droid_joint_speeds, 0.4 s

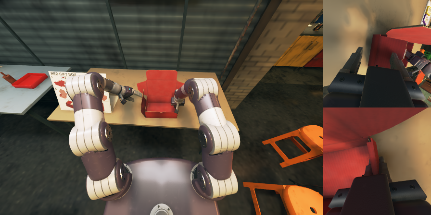R joints -9 37 24 82 -11 18 19, 572 -117 29, 34 0 -94, -1 -100 0, 13. L joints 15 37 13 84 54 50 -47, 572 186 126, 31 -56 -77, 0 -81 58, 73. Torso joints 637. Base. Head 0 51. Camera 16 1 706, 62 0 -78, 0 -100 0

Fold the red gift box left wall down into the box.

[0.00, 0.00, 0.00, 0.00, 0.00, 0.00, 0.00, 0.93, -0.30, -0.04, 0.15, 0.10, 0.30, -0.31, -0.11, 0.15, 0.000, 0.000, 0.000, 0.000, 0.00, 0.00]
